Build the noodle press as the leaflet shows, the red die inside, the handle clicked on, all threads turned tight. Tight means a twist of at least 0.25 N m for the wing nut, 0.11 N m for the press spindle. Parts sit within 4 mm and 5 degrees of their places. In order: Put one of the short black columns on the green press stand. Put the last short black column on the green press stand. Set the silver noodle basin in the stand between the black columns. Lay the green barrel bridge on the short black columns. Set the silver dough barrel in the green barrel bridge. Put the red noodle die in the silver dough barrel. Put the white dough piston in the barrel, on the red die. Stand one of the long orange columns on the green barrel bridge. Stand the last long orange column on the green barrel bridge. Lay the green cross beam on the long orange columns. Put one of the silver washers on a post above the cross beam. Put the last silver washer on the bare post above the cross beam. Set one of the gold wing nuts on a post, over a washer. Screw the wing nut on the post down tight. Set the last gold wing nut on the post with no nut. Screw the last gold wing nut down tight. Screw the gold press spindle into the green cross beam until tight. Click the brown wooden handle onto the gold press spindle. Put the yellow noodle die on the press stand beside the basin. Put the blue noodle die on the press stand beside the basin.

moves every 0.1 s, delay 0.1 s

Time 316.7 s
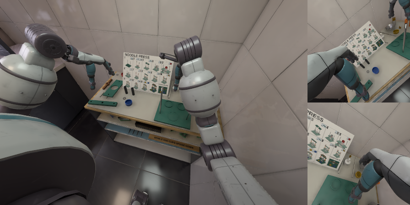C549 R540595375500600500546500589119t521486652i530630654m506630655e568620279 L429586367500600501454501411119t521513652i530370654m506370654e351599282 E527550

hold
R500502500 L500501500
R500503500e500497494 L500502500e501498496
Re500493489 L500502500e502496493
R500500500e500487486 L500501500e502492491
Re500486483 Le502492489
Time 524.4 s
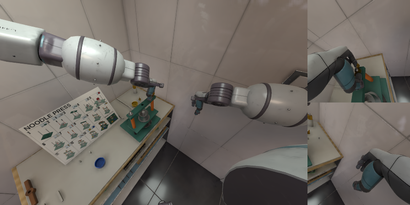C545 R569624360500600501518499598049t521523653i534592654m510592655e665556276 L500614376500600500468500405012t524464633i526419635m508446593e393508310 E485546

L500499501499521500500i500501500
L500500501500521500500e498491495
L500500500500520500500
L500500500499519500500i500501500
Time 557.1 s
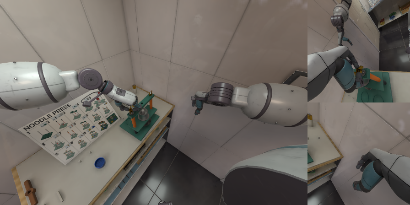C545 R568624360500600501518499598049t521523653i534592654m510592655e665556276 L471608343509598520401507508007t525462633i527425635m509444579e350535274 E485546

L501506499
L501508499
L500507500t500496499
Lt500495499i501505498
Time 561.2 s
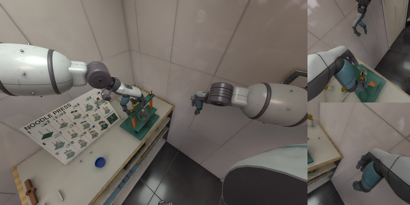C545 R569624360500600501518499598049t521523653i534592654m510592655e665556277 L475607347497600497412496452046t523488652i521397653m509446593e360515284 E485546

L515499522501490500500t495501499
L520499511501490500500t495499499
L521500501501490500500t496497500
L518500491501489500500t498496500
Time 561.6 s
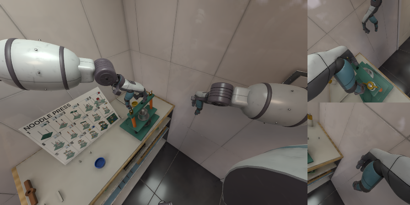C545 R568624360500600501518499598049t521523653i534592654m510592655e665556276 L481607354498600497421497439050t516491651i521397653m509446593e366513289 E485546

L512500484501489500500t501494500e505494503
L502500479500489500500t503494500
L492500478500489500500t504495500
L482501482500489500500
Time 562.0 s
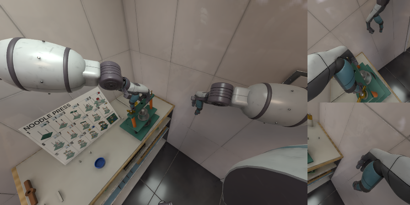C545 R568624360500600501518499598049t521523653i534592654m510592655e664556276 L484607348498600497431497428041t513483651i521397653m509446593e365512288 E485546

L475501489500489500500
L470502499500489500500t500509501
L470503508500490501500t495513501e487503485
L480502509500494501500t494510501e494500492
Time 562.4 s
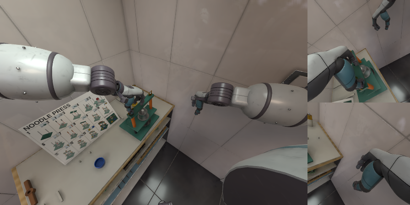C545 R568624360500600501518499598049t521523653i534592654m510592655e664556277 L475606346499600497442497418038t522479651i521397653m509446593e358514282 E485546

Lt494507500e498499497
L499502501500500500500t497503500
L500500500500500500500
L499500501500499500500t499499500
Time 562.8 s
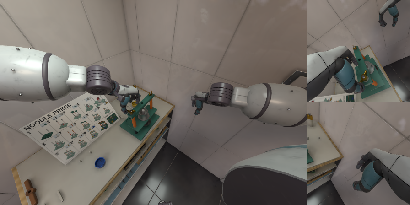C545 R568624360500600501518499598049t521523653i534592654m510592655e665556276 L472607348499600497446497416048t516490651i521397653m509446593e358514281 E485546

L496500510500496500500t500498500
L495501520500492500500t500497500
L501500525500490500500t500496500e511500514
L509500523500489500500t500495500e516499519
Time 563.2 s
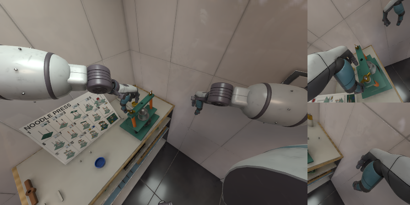C545 R568624360500600501518499598049t521523653i534592654m510592655e665556277 L471607353499600497452497412048t516490652i521397653m509446593e360515284 E485546

L517500516501489501500t500494500e518499521
L520500506501489501500t501494500e518501520
L519500494501490500500t502494500e514501515
L514500485500490500500
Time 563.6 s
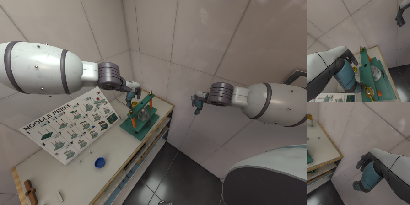C545 R568624360500600501518499598049t521523653i534592654m510592655e664556276 L477607358499600497466496406044t515486651i521397653m509446593e366515291 E485546

L506500479500489500500
L497501476500489500500
L486502478500489500500t502502501
L478502482500489500500t500507501e487501486
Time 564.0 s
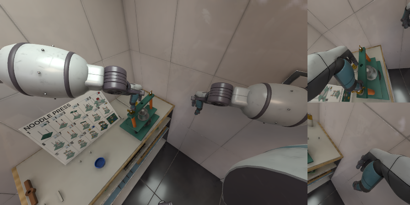C545 R568624360500600501518499598049t521523653i534592654m510592655e664556276 L478607350500600497480497402033t518474651i521397653m509446593e366516291 E485546

L471503491500489501500t496512501e486500485
L468502501500489501500t494512500e487501486
L473503512499489500500t493509500e492503492
L480502520500490500500t495504499e499501499
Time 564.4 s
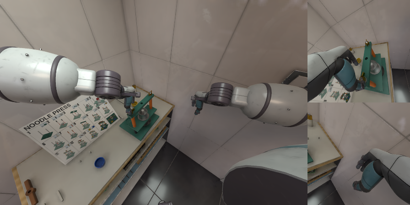C545 R568624360500600501518499598049t521523653i534592654m510592655e664556277 L467607349500600497496497400046t519487652i521397653m509446593e361516286 E485546

L493500524500490501500
L504501522500490501500t499498500
L514499517501489501500t501497500
L518500509501489501500t502496500
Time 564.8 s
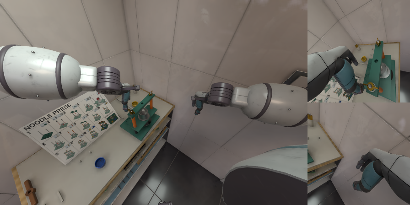C545 R569624360500600501518499598049t521523653i534592654m510592655e665556276 L466608357501600496511496401049t514491651i521397653m509446593e366516291 E485546

L519500498500489500500t502495500
L517500488500489500500t503495500e519497516
L511500479500489500500t504497501e514496511
L504500474500489500500e507497505
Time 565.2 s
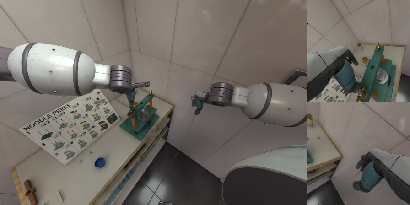C545 R568624360500600501518499598049t521523653i534592654m510592655e665556276 L472608356501600497526496403040t514482651i521397653m509446593e373515297 E485546

L493502473500489500500e498501498
L483503475500489501500t499512501e491501493
L474502484500489501500t496511500e487501489
L470503493499490500500t494510500e486502487
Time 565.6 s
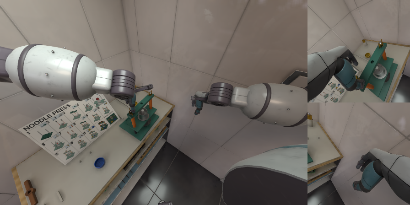C545 R568624360500600501518499598049t521523653i534592654m510592655e664556276 L468607347502600497541497409041t521482652i521397653m509446593e370516296 E485546

L472501505500490500500
L478500514500490501500
L491501520
L502500523t500496500
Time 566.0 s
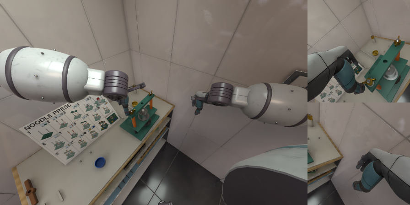C545 R569624360500600501518499598049t521523653i534592654m510592655e665556277 L459608350502600497553496415050t515492652i521397653m509446593e368517293 E485546

L513500520500500500500t501495500e515499513
L517500514t502494500e517498515
L513500507t503494500
Lt504495500
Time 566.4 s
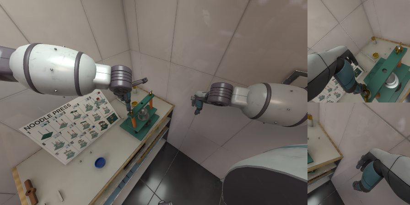C545 R568624360500600501518499598049t521523653i534592654m510592655e665556276 L463608357502600497553496415046t513487651i521397653m509446593e373517298 E485546

L499498500
L495494500
L496489499
L500485497t504502501
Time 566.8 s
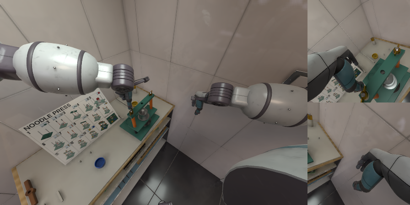C545 R568624360500600501518499598049t521523653i534592654m510592655e665556276 L463606357502600497553496416042t517484651i521397653m509446593e372516297 E485546

L506487489501500501500t504503501
L510492480t504503500e505492501
L514498471501500501500t502502500e507494504
L514499469501499501500e508495506
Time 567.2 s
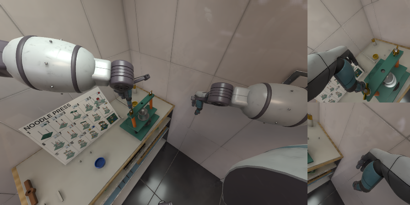C545 R568624360500600501518499598049t521523653i534592654m510592655e665556276 L465602352501600498553498416045t521487652i521397653m509446593e373512297 E485546

L513502473501500501500e508499507
L509501481501500501500e507499505
L505500490
L502501496
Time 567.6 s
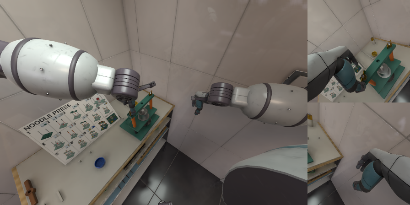C545 R568624360500600501518499598049t521523653i534592654m510592655e664556276 L469602342500600501554500416046t521488652i521397653m509446593e376512299 E485546

hold
hold
L500503500t500499499i500502497
L500507499500499500500t501496493i501505491
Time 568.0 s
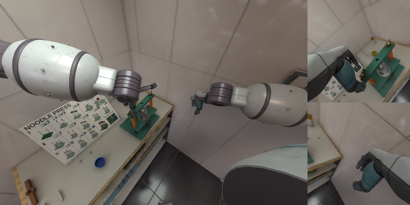C545 R568624360500600501518499598049t521523653i534592654m510592655e664556276 L470603342500600500554500416046t521488652i521397653m509446593e376512299 E485546

L500510499t502492486i502508486
L500510500500499500500t502490483i503509486
L500509500500499500500t501491488i502509491
L500509500t501491494i502509496
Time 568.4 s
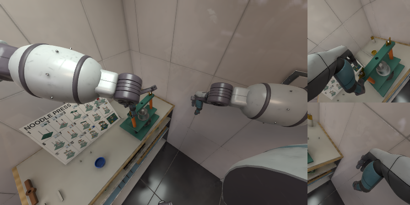C545 R568624360500600501518499598049t521523653i534592654m510592655e664557277 L470606341500600500555500416030t524477637i524408637m509446593e376515301 E485546

L500509499500499500500t500490498
L500510499i500505500
L500510499500499500500i500505500e503503504
L500509500500499500500t501500500
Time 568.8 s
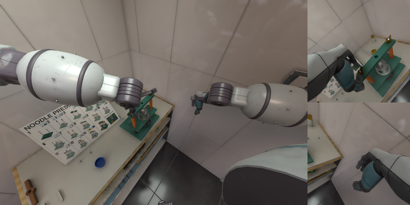C545 R568624360500600501518499598049t521523653i534592654m510592655e664556277 L470610341500600500556500417015t524467633i525416635m509446593e377518302 E485546

L500508500500499500500t501500500
L500507500t500499500
L500505500500503500500t500500499i500502500
L500502500500507500500t500496498i501506498m500500497
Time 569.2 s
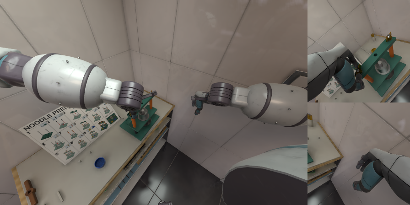C545 R568624360500600501518499598049t521523653i534592654m510592655e665556276 L470613341500600500557500418013t524466633i526419635m509446593e378519302 E485546

L500500500500512500500t499500500i500500501m500500501
R500500500 L499500500500516500500t500499501i500498501m500500501
L500500500500518500500e485495486
L500500500500519500500i500498500
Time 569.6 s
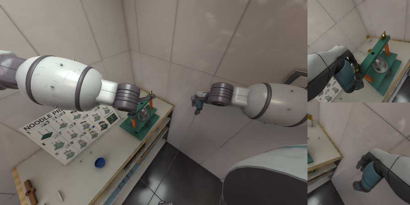C545 R568624360500600501518499598049t521523653i534592654m510592655e665556276 L470613341500600500541500409011t525464633i526420635m509446593e373518298 E485546

L500500501500519500500
L500501501500519499500t499500500e483498483
L500501501500519499500
L500500501500520499500i500501500
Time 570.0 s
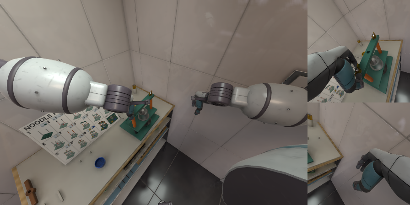C545 R568624360500600501518499598049t521523653i534592654m510592655e665556276 L470613341500600500515500401012t525464633i526418635m509446593e367516292 E485546

L500500501500520499500
L501500500499520499500t499499500e486497483
L501501500499519500500
L501500501500519500500i500502499
